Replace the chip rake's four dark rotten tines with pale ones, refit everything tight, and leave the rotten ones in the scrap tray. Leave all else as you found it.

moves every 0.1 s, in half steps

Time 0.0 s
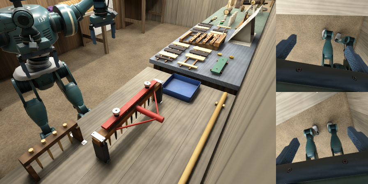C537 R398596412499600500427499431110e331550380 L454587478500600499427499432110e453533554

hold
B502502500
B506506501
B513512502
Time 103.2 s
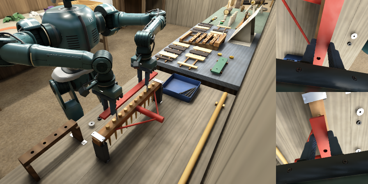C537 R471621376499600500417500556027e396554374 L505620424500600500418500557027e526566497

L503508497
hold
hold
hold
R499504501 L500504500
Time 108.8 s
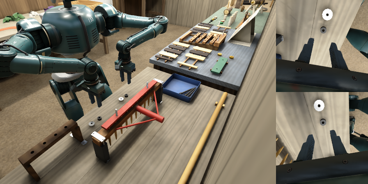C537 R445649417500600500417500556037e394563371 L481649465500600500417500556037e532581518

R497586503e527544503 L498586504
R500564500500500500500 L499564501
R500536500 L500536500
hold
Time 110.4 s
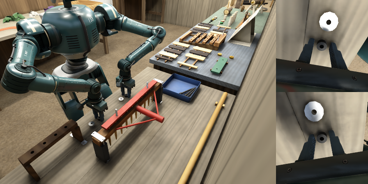C537 R445674417500600500417500556027e400578373 L480673465499600500417499556031e529594517

hold
hold
hold
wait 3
R500476500 L500476500e503482497
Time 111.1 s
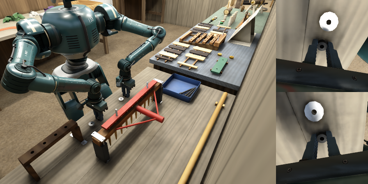C537 R445674417500600500417500556021e400578373 L480673465499600500417499556021e529594517

R500448500 L500448500
R500420500 L500420500
R501400499e479434497 L501402501
R503392497 L503392497
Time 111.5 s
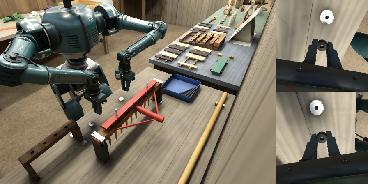C537 R445658417500600500417500556021e397568372 L480657465499600500417500556021e531586518

R506390495 L507392493
R512392487 L514394485
R520396477e483472505 L520396477501500499500e500438497
R532402464e480454507 L532402464e499440493
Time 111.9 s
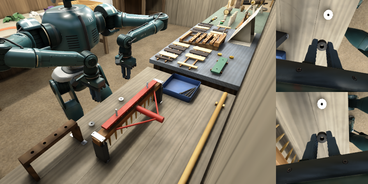C537 R448635414500600500417500556021e390557372 L483634462500600500417500556021e532573519

R541412453e489452512 L542412451
R554428441e501470510 L554430441
R562448431e517488507 L564446430
R568470423 L570468422
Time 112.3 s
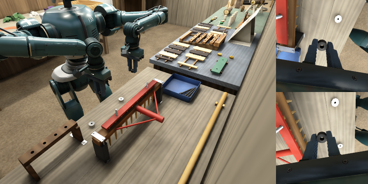C537 R459619402500600501417499556021e391550374 L493618450499600500417499556021e531565515

R570486419 L571484421
R570498422 L568498423
R562508431 L562510431
R541520453 L544522453
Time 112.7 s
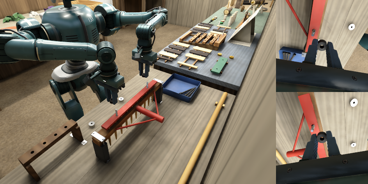C537 R473618386499600501417499556021e400553375 L508617434499600501417499556021e529566506

R521528476 L523528477
R506520492 L507520493
hold
L500502500
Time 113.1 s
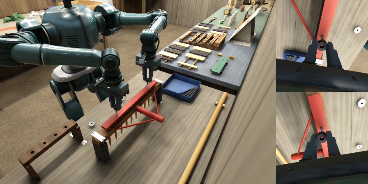C537 R476621383500600500417500556021e402555376 L511621431500600500417499556021e529568504

hold
hold
R500504500 L500504500
R497508500 L497506500
R497512500 L497508500
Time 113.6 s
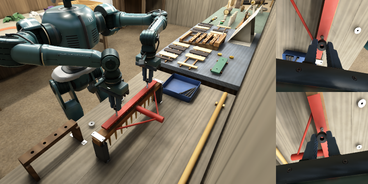C537 R475622383500600500417500556021e402556375 L510621431500600500417500556021e529568504

R500510500 L500510500
R500510500 L500510500
R500510500 L500512500
R500512500 L500512500e500500500
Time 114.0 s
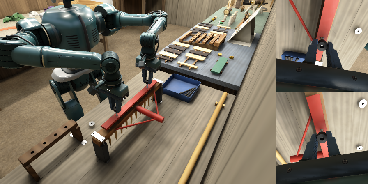C537 R475624383500600500417500556021e402557375 L510623431500600500417500556021e529569504

R500510500 L500510500e500500500
R500510500 L500510500
R500510500 L500510500
R500512500 L500510500
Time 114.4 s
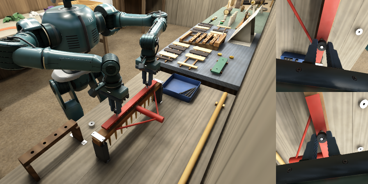C537 R475627383500600500417500556021e402558375 L510626431500600500417500556021e529570504

R500512500 L500510500
R500510500 L500510500
R500510500 L500510500
R500510500 L500510500
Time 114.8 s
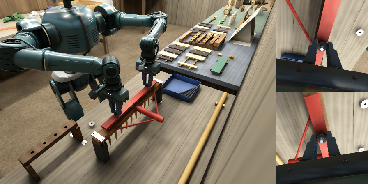C537 R475629383500600501417500556021e402559375 L510628431500600500417500556021e529571504

R500510500e504498502 L500512500
R500510500 L500512500
R500510500 L500510500
hold
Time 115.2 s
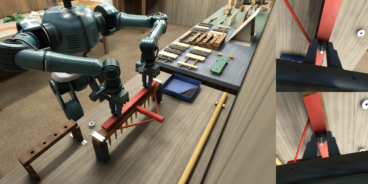C537 R475631383500600500417500556021e403559375 L510630431500600500417500556021e529572504

L500502500
hold
hold
R500500500500500500513 L500500500500500500513
hold
